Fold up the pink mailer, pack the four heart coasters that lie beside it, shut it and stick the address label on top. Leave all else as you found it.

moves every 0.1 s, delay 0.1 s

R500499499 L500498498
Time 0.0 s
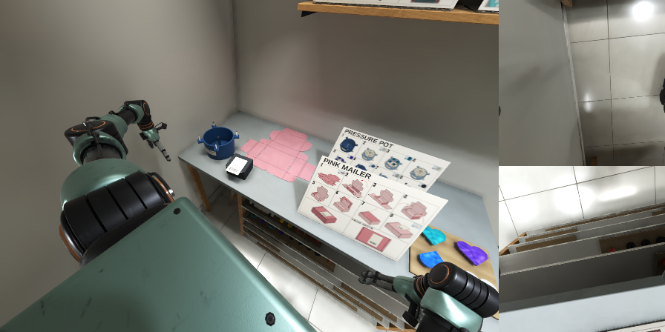C549 R609663258500600500426500567126t500425646i512574647m488574647e558631202 L387646403500600500574500433126t500575645i512426647m488426647e405568328 E542548

E490500
E466500
E432500
E399500
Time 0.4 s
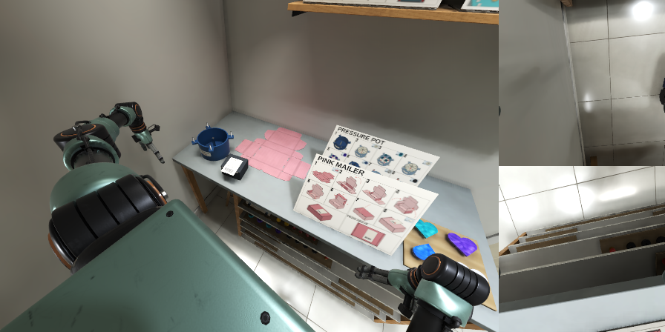C549 R605663269500600500419500559126t500425646i512574647m488574647e561631209 L368646390500600500581500441126t500575645i512426647m488426647e395568317 E536548

E377499
E372499
E385499
E414500
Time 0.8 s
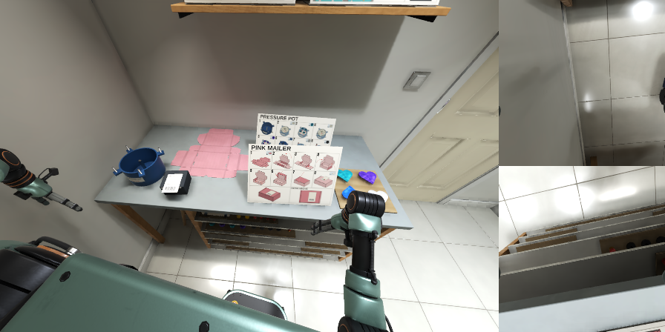C549 R571663315500600500401500512126t500425646i512574647m488574647e562631241 L306646304500600500599500488126t500575645i512426647m488426647e365568254 E507548

hold
hold
hold
hold
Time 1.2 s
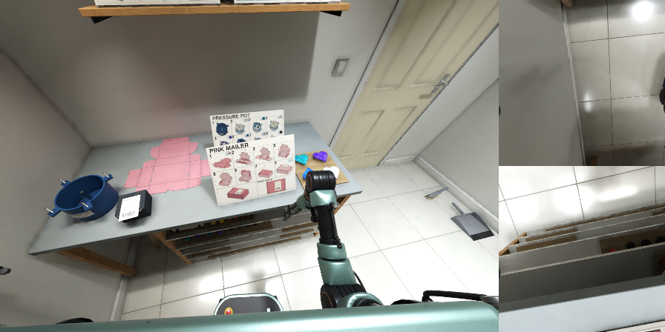C549 R555663326500600500400500495126t500425646i512574647m488574647e559631251 L296646270500600500600500505126t500575645i512426647m488426647e363568231 E497548

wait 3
R501499499 L502497499
R501494499e500494500 L502493499e500494499
R501486499e500487500 L502486498e500486499
R502479499e500480501 L502478498e500479499
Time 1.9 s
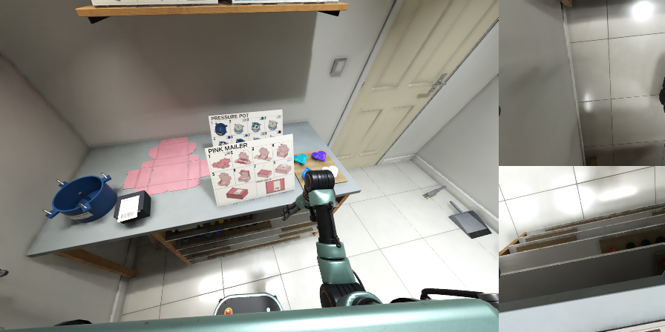C549 R555663326500600500400500495126t500425646i512574647m488574647e559631251 L296645270500600500600500505126t500575645i512426647m488426647e363568230 E497548

R502473499e500478502 L502472498e499472499
R501473499e499477502 L502471499e499472499
R501475499e499478501 L502474499e499475499
R501478499e499478501 L502477499e500478500
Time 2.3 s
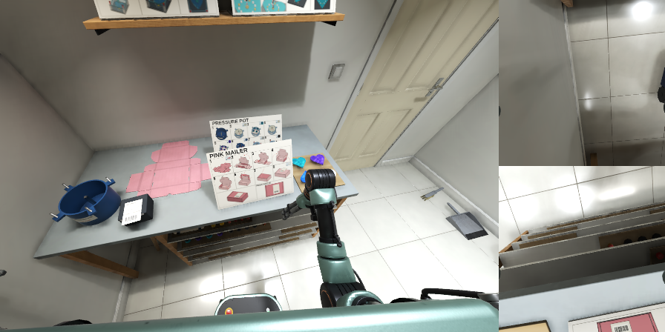C549 R555661326500600500400500495126t500425646i512574647m488574647e559631252 L296644270500600500600500505126t500575645i512426647m488426647e362566230 E497548

R501478500e499478500 L502478498e500479500
R501478499e499478500 L502477498e500479500
R501478499e499478500 L502477498e500479500
R501478499e499478500 L502476498e500479500
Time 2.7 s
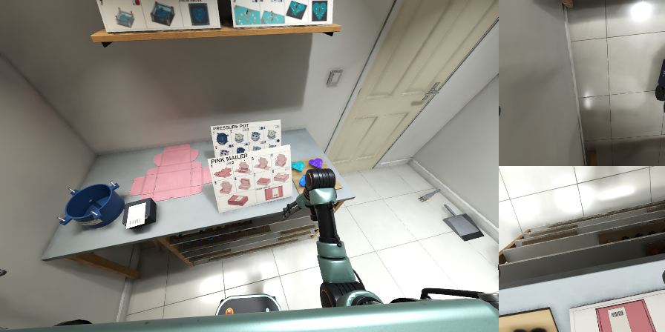C549 R555661326500600500400500495126t500425646i512574647m488574647e559630252 L296644270500600500600500505126t500575645i512426647m488426647e362566230 E497548

R501478499e499478500 L502477498e500480500
R501482499e499479499 L502481499e501485501
R501489499e499483498 L502488499e502492502
hold
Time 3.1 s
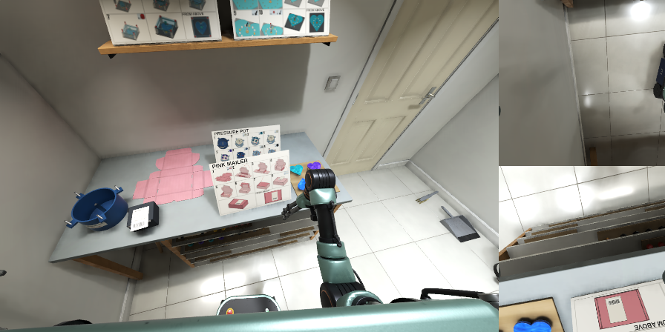C549 R555661326500600500400500495126t500425646i512574647m488574647e559631252 L296644270500600500600500505126t500575645i512426647m488426647e362566230 E497548

hold
hold
hold
hold
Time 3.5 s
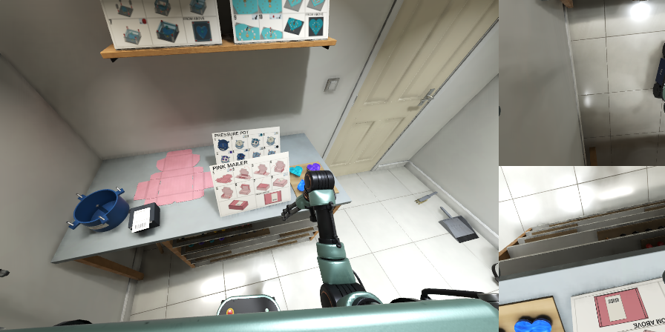C549 R555663326500600500400500495126t500425646i512574647m488574647e560631251 L296646270500600500600500505126t500575645i512426647m488426647e363568230 E497548

R500501504500504502500t500507500i500493500m500493500 L513505507499500499500
R498504510500509505500t500512500i500488500m500488500 L525512517499501498500
R497505515500514507500t500511500i500489500m500489500 L535518525499501498500
R496505518499516508500t500509499i500490499m500490499 L540519527498500498500
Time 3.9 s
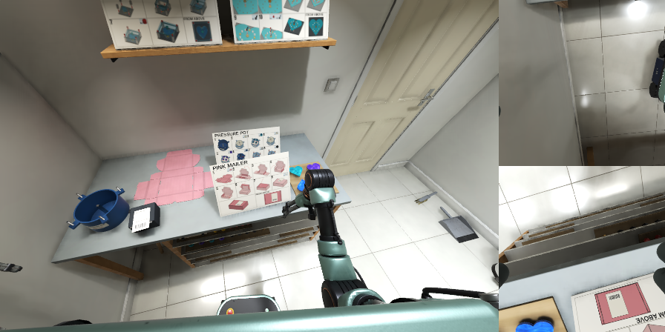C549 R554664329496600500400496503112t500434646i512564647m488564647e561630253 L302649275502600499600498505126t500575645i512426647m488426647e363569230 E497548

R495503518498517508500t500507500i500489500m500489500 L543520527
R495501518497519509500t500506500i500489500m500489500 L545520527500500499500
R495499516495519509500t500506500i500488500m500488500 L546519525500500499500
R495497514494518508500t500506500i500489500m500489500 L546518524
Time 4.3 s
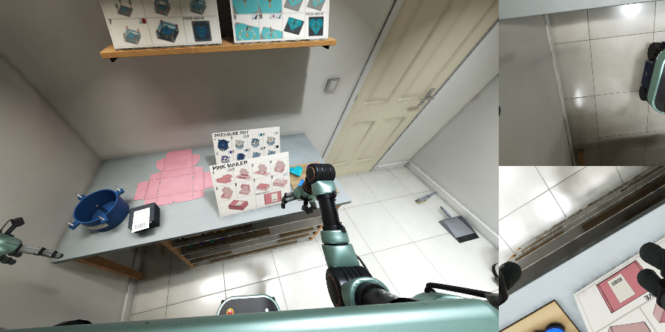C549 R551666336484599498405485529091t500443646i512551647m488551647e565628259 L319658286504600497600497505126t500575645i512426647m488426647e364574228 E497548

R495494515494517508500t500507500i500489500m500489500 L548518523501500499500
R495493515493517508500t500508500i500490500m500490500 L547516521502500500500
R495492514492517507500t500509500i500495500m500495500 L548516520503500500500
R495491513491517507500t500509500i500496500m500496500 L550516519503500500500
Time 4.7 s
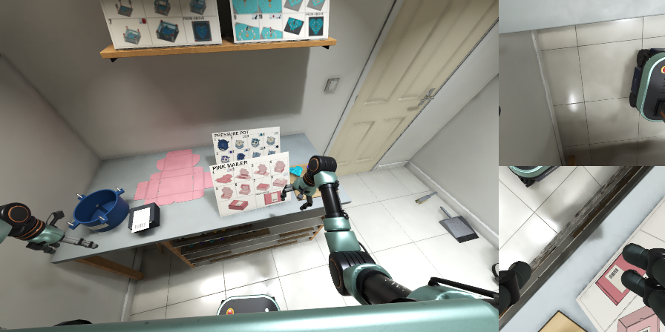C549 R548663343471595493420480556067t500453646i512538647m488538647e568624269 L341667297504600499600496505126t500575645i512426647m488426647e368585227 E497548

R495489513491517507500t500509500 L551515518504500500500
R496488512491516507500t500501499i500496499m500496499 L550514516504499500500
R496487512490516507500t500511498i500488498m500488498 L552514515505499501500
R496487511490516507500t500503500i500498500m500498500 L552513515505500501500
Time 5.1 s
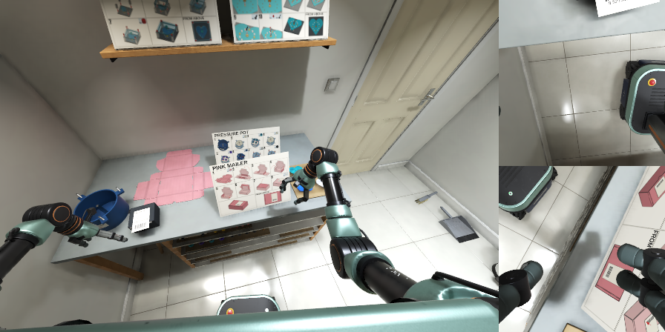C549 R546659348461591489435481574057t500460645i512534646m488534646e569621275 L359673304504600503600496505126t500575645i512426647m488426647e372593226 E497548

R495486511490516506500t500513498i500493499m500493499 L552513514506500500500
R495486511489516506500t500499501i500506501m500506501 L553512514507499500500
R495485511488516506500 L552511512507499500500
R495485511488516506500 L552510511507498500500
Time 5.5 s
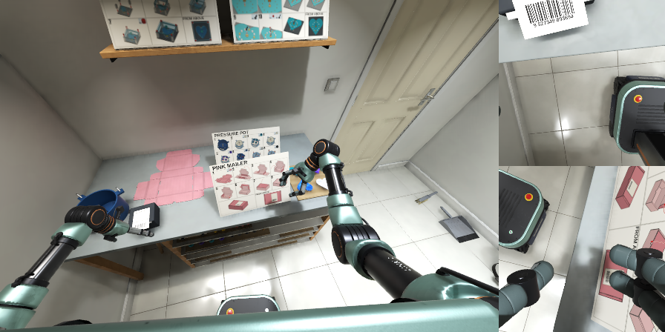C549 R542653354449585485458491590050t500466645i512533647m488533647e571615284 L383679311502599513600497506126t500575645i512426647m488426647e385609224 E497548

R495485511488516506500i500502500m500502500 L555510511507498500500
R496485510489515506500 L554508510508498500500
R496485510489515506500 L554507510508497500500
R495484511488515506500 L555507509508496500500
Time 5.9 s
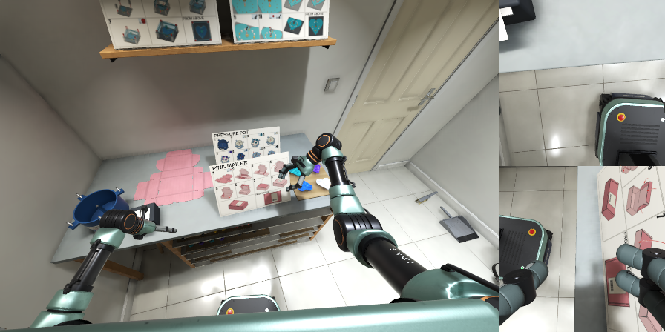C549 R540647359439577483479505598053t500464646i512535647m488535647e572610289 L405683316502597524599496509126t500575645i512426647m488426647e403622222 E497548

R495485510487515506500 L555506508508496500500
R495484510487515506500 L554505507508496500500
R495484510488514506500 L555503506508496499500
R496485510489513505500 L554502505507496499500
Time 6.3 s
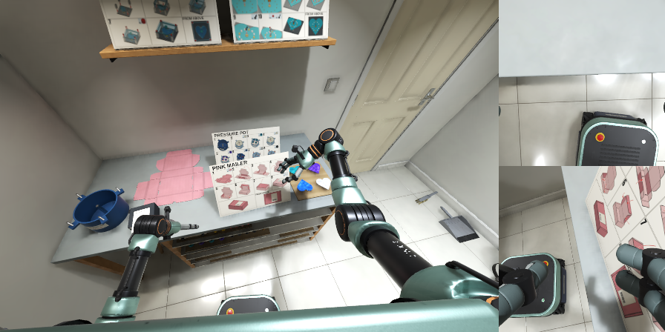C549 R537641363430569483497520598053t500464646i512535647m488535647e573606293 L424686319500594533599495514126t500575645i512426647m488426647e422629220 E497548

R496486508490512504500 L549501505506497500500
R497488506491510504500 L540501504505497500500
L523500502
R498497500
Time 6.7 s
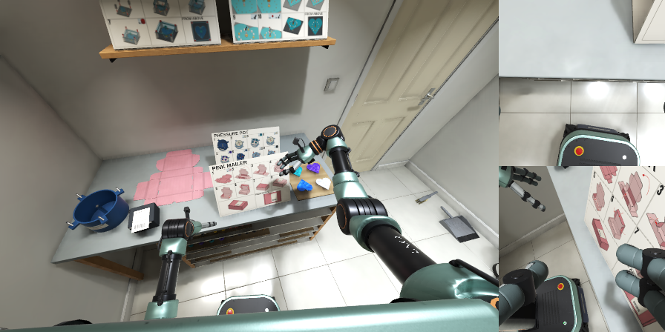C549 R536636367423563486510534594053t500464646i512535647m488535647e573603295 L443686322499591540598493518126t500575645i512426647m488426647e447631218 E497548

hold
hold
L499499499
hold
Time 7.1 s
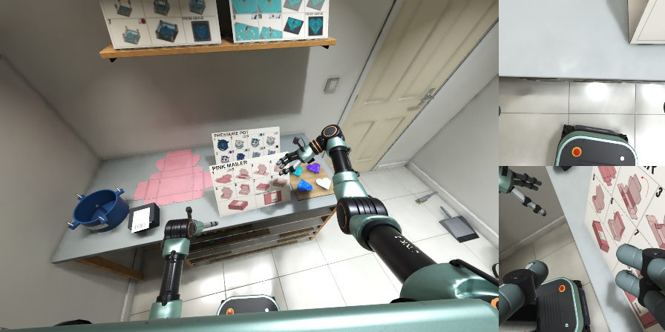C549 R536636367423563486510534594053t500464646i512535647m488535647e573603296 L444686322499591541598493518126t500575645i512426647m488426647e451631218 E497548

R501499498
R501498497 L500498498
R500498497
hold
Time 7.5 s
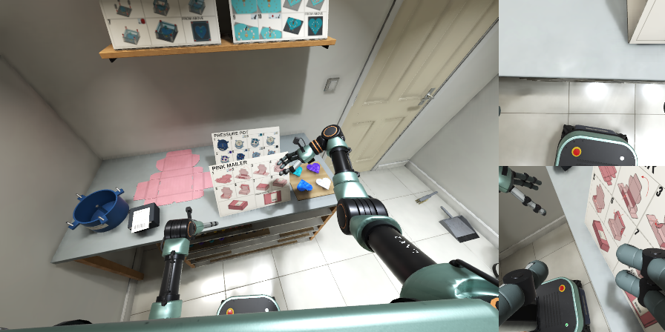C549 R536636366423563486510534594053t500464646i512535647m488535647e573603295 L444686322499591541598493518126t500575645i512426647m488426647e450631218 E497548

hold
hold
B502498504
B506491516
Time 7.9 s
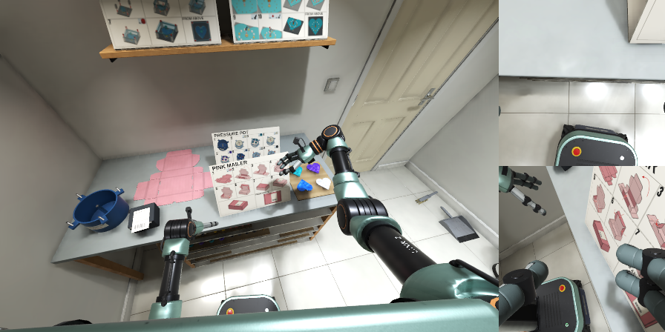C549 R536636366423563486510534594053t500464646i512535647m488535647e573603295 L444686322499591541598493518126t500575645i512426647m488426647e450631218 E497548

B513482533
B521472550
L503500502 B527466561
B530462568
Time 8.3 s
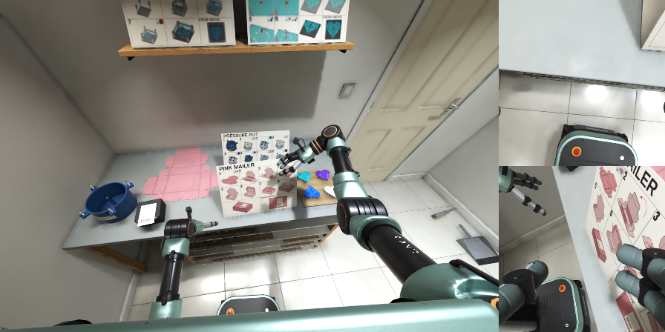C549 R536636367424563486510533594053t500464646i512535647m488535647e575603294 L444686323499591541598493518126t500575645i512426647m488426647e450631220 E497548

B531462570
B528465565
B524469557
B518476545
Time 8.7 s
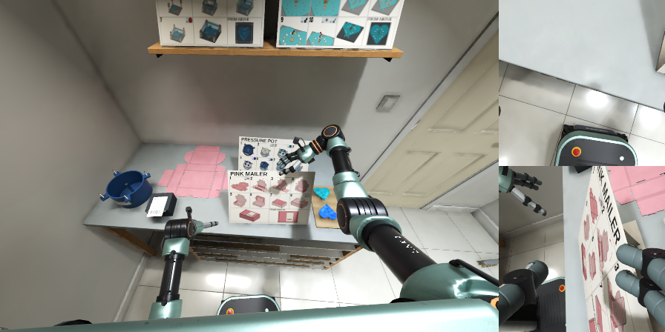C549 R535636366423563485510534593053t500464646i512535647m488535647e572603294 L443686321499591540598493518126t500575645i512426647m488426647e449631217 E497548

L497499496501500500500 B512485529
hold
L499499498
hold
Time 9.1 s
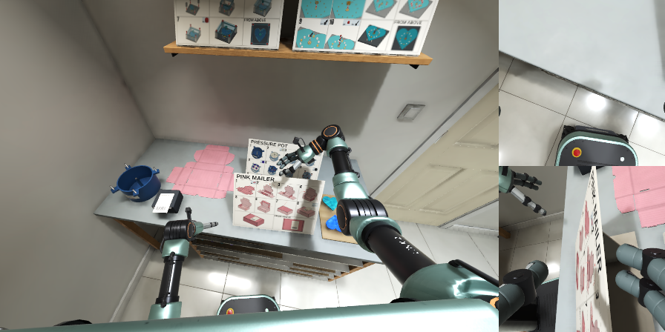C549 R535636366423563485510534593053t500464646i512535647m488535647e572603294 L443686321499591541598493518126t500575645i512426647m488426647e449631216 E497548

hold
hold
hold
R502511503
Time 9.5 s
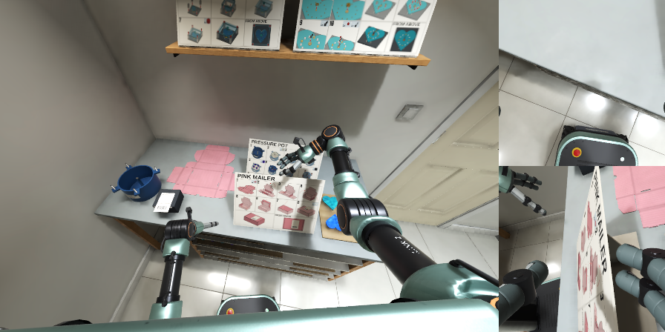C549 R536636367424563486510534594053t500464646i512535647m488535647e574603296 L444686322499591541598493518126t500575645i512426647m488426647e451631218 E497548

R502521504
R501528504 L499499498
R501529504500500500500t500505500i500496500m500496500
R501529500i500495500m500495500
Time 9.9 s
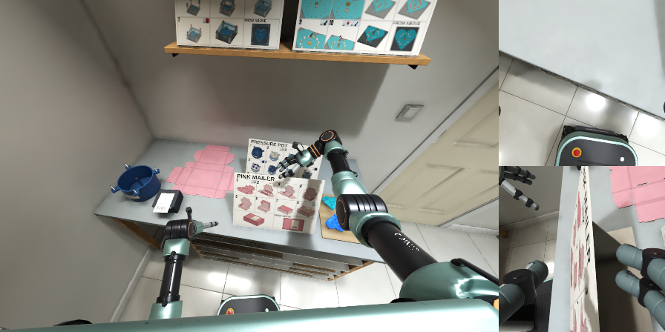C549 R537647369423562485510534593052t500465646i512534647m488534647e572599299 L444686322499591541598493518126t500575645i512426647m488426647e451631218 E497548

R500526496t500509500i500491500m500491500
R499521494t500513500i500488500m500488500
R499516493t500508500i500492500m500492500
R499508494t500508498i500494499m500494499
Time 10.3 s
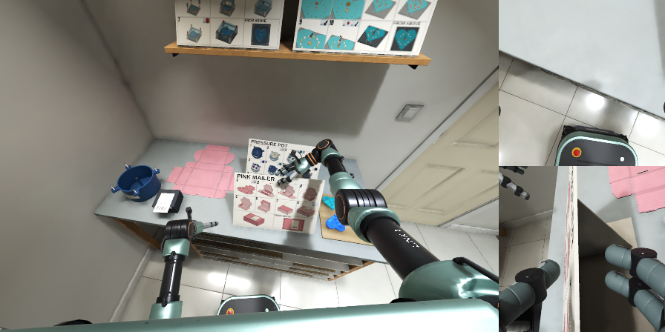C549 R536655368423562485510534593031t500476646i512524647m488524647e572598299 L444686322499591541598493518126t500575645i512426647m488426647e450631218 E497548

R499503496t500503500i500497500m500497500
Rt500507498i500495499m500495499
Rt500514495i500489497m500489497
Rt500504500i500496500m500496500
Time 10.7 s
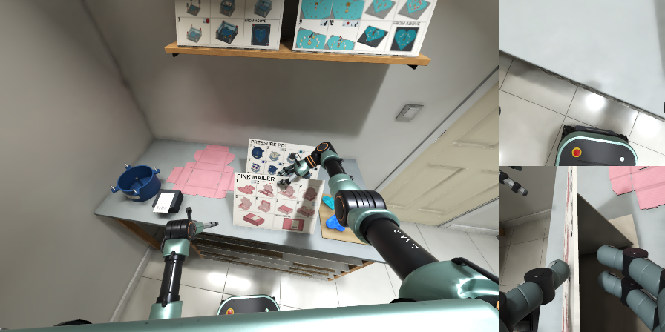C549 R536657367423562485510534593019t500483645i512519646m488519646e571599299 L444686322499591541598493518126t500575645i512426647m488426647e451631218 E497548

Rt500496501i500498501m500498501
Rt500493503i500499502m500499502
Rt500495501i500497501m500497501
Ri500496500m500496500
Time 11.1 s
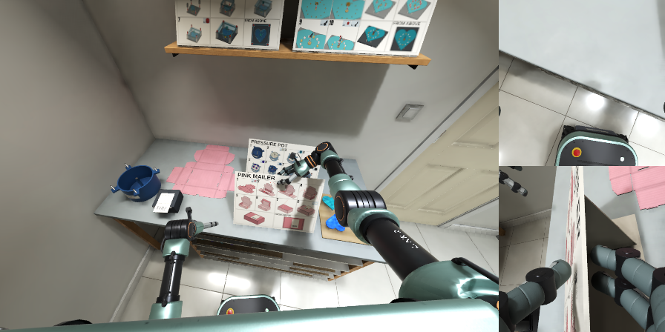C549 R536657367423563485510534593015t500482645i512514647m488514647e571599299 L444686322499591541598493518126t500575645i512426647m488426647e451631218 E497548

Ri500495500m500495500
Ri500495500m500495500
Ri500495500m500495500
Ri500495500m500495500
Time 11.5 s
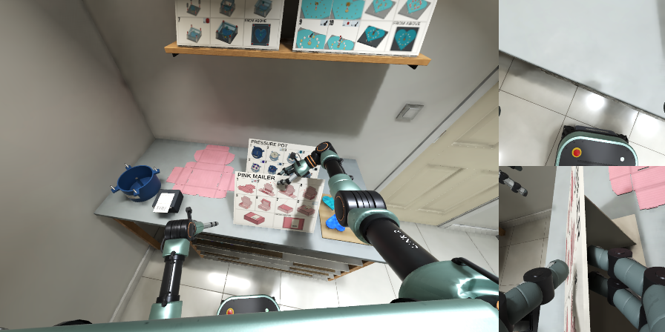C549 R536657367423563485510534593010t500481645i512508647m488508647e571599299 L444686322499591541598493518126t500575645i512426647m488426647e451631218 E497548

Rt500508498i500494498m500495498
Rt500518493i500487494m500488494
Rt500526487i500481489m500482490
Rt500522488i500481489m500484491
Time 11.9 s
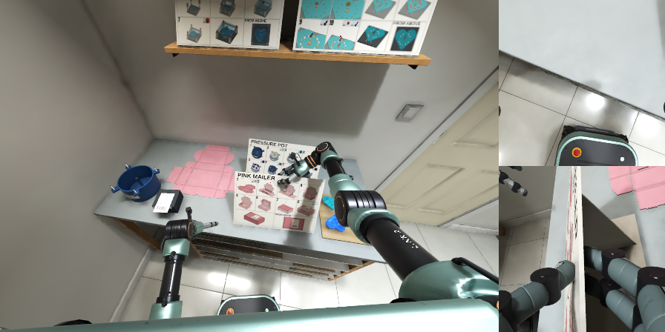C549 R536657367423563485510534593000t500488643i512505646m488502645e571599299 L444686322499591541598493518126t500575645i512426647m488426647e451631218 E497548

Rt500522488i500479488m500483490
R500498498
hold
hold
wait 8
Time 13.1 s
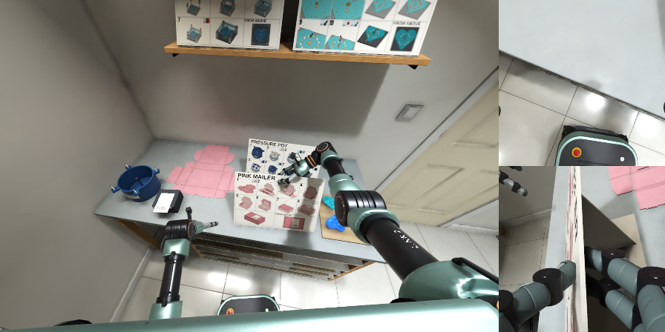C549 R537657367423563485510534593000t500489643i512504646m488502644e571599299 L444686322499591541598493518126t500575645i512426647m488426647e451631218 E497548

R499498497
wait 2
R499498498
hold
R499498497
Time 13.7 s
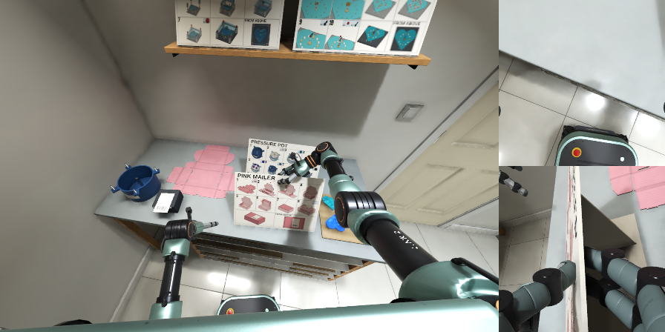C549 R536657367423563485510534593000t500489643i512504646m488502644e571600298 L444686322499591541598493518126t500575645i512426647m488426647e451631218 E497548

R499495492502500500500
R498491485503500499500
R498488479504500499500
R497486476505500500500
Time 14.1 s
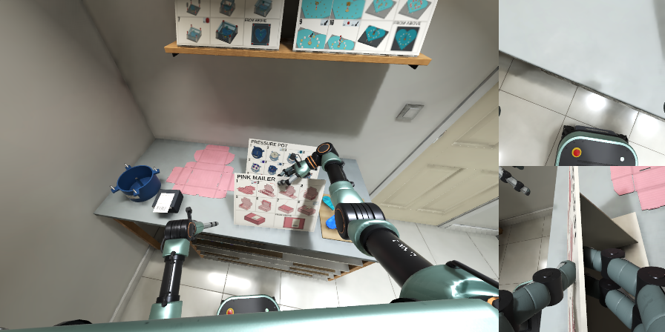C549 R536655363424564487511532594000t500489643i512504645m488502644e572606293 L444686321499591541598493518126t500575645i512426647m488426647e451631217 E497548

R497485475506500500500
R497483474507500500500
R497483474506500500500
R497482475
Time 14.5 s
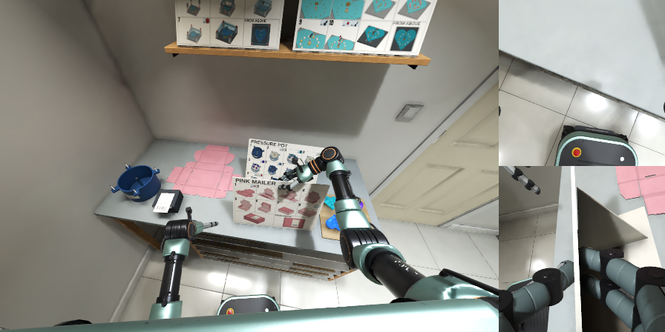C549 R535649352425565494511522597000t500489643i512503645m488503644e576619276 L444686322499591541598493518126t500575645i512426647m488426647e450631218 E497548

R497481480501499500500
R498480488
R499484494
R499491498500500501500
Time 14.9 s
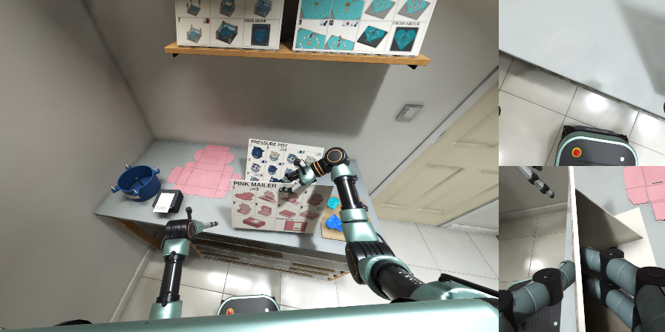C549 R534642347425566494511521597000t500489643i512503645m488503644e578620272 L444686322499591541598493518126t500575645i512426647m488426647e450631218 E497548

hold
hold
Ri500481489m500481489
hold
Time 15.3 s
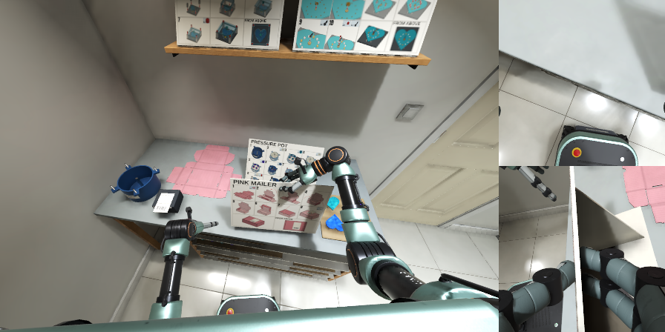C549 R534642347424565494511521597000t500489643i512503645m488502644e579620272 L444686322499591541598493518126t500575645i512426647m488426647e450631218 E497548

hold
R500499499
hold
hold
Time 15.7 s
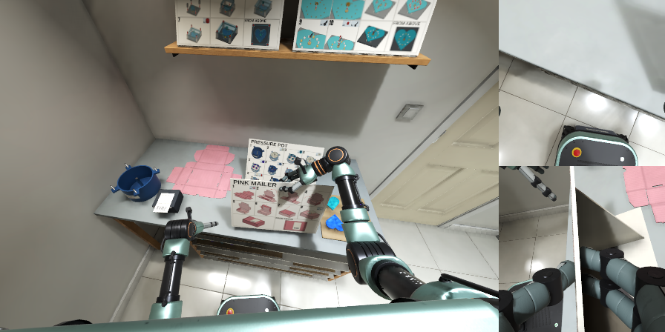C549 R534642347424565494511521597000t500489643i512503645m488502644e579620272 L444686322499591541598493518126t500575645i512426647m488426647e450631218 E497548

R500498499500501500500
R502498495500506500500
R505499491500511500500
R507498486500515500500
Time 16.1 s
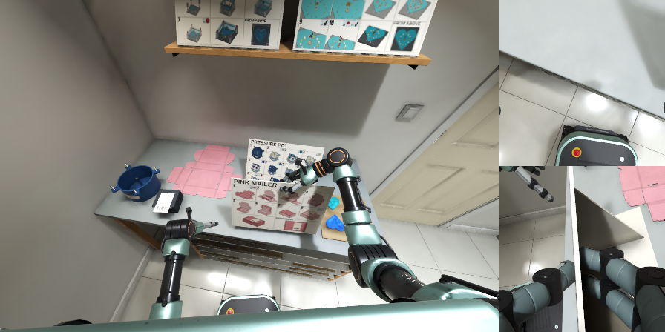C549 R535642345424565500518521596000t500489643i512503645m488502644e581622267 L444686322499591541598493518126t500575645i512426647m488426647e451631218 E497548

R508498484500518500500
R508498483500520500500
R508498484500520500500
R507498485500519500500
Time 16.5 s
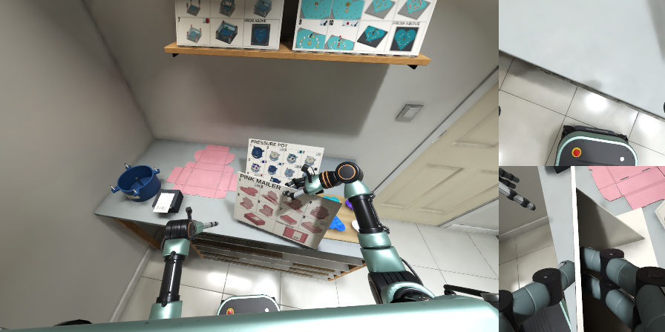C549 R538642341427566518540521589000t500489643i512503645m488502644e588624256 L444686322499591541598493518126t500575645i512426647m488426647e450631218 E497548

R507499485500519500500
R507499485500519500500
R507499485500520501500
R507498487501519501500
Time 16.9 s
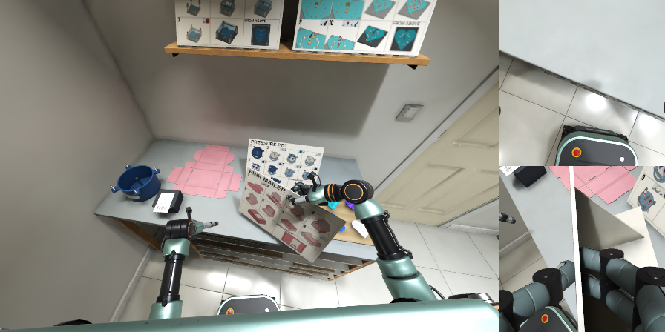C549 R542642335436566540566521572000t500489643i512503645m488502644e599622237 L444686322499591541598493518126t500575645i512426647m488426647e450631218 E497548

R507498489501519500500
R507498491500520500500
R507498494500520500500
R507499495500520500500
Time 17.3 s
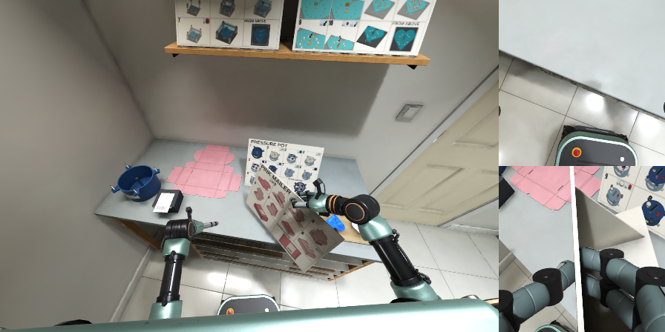C549 R545642332447565554582521554000t500489643i512503645m488502644e601620228 L444686322499591541598493518126t500575645i512426647m488426647e450631219 E497548

R507499496500519500500
R508498496500519500500
R508498496500520500500
R508499496500520500500
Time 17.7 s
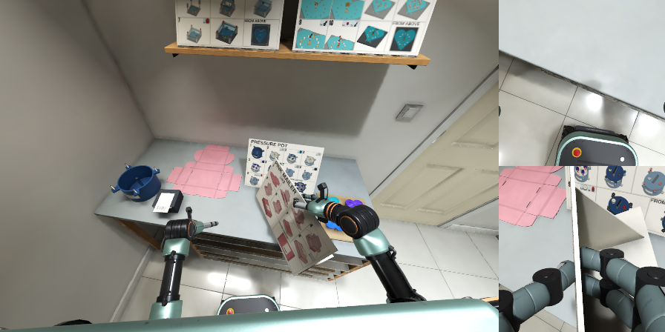C549 R549642332464565567593521529000t500489643i512503645m488502644e595622220 L444686322499591541598493518126t500575645i512426647m488426647e450631219 E497548

R507499496500520500500
R507498496500519500500
R506498496500519500500
R506501497500518499500
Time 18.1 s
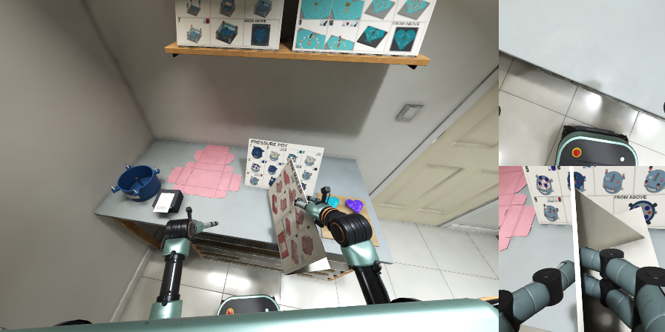C549 R553642331484565574598521502000t500489643i512503645m488502644e579627214 L444686322499591541598493518126t500575645i512426647m488426647e450631219 E497548

R506504497500515499500
R508510497500508500500
R511515497500503501500
R517516496500501502500
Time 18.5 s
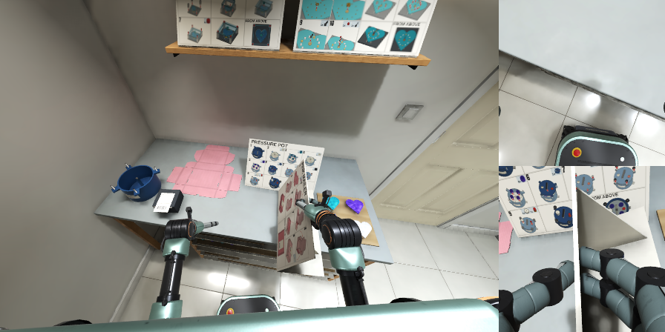C549 R557646330497566575597521485000t500489643i512503645m488502644e567627209 L444686322499591541598493518126t500575645i512426647m488426647e451631219 E497548

R521513495501500502500
R523512495501500504500
R523511495501500506500
R522511495501500506500
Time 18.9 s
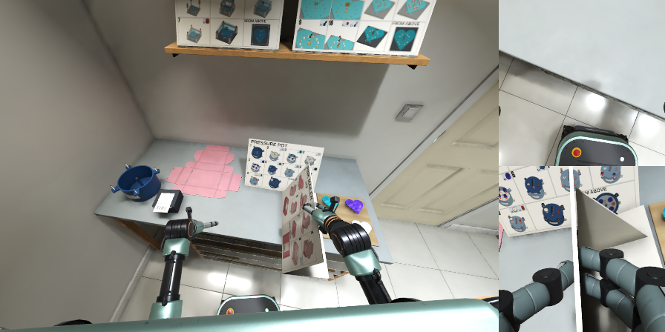C549 R566652329494565576595527485000t500489643i512503645m488503644e590621208 L444686322499591541598493518126t500575645i512426647m488426647e450631219 E497548

R520510495501500505500
R518510496501500505500
R516508496501500504500
R511505497
